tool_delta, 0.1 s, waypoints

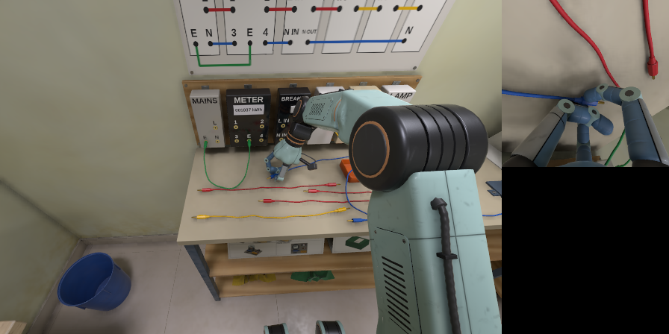R 85 535 472, -32 94 -14, -87 -35 -36, 18, tips 0 28 101, 10 1 132, -12 2 131. Base. Camera 535, 0 72 70, 100 0 0

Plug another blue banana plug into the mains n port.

R500500500500500499485t500501501i489500493m513498492 B500500500
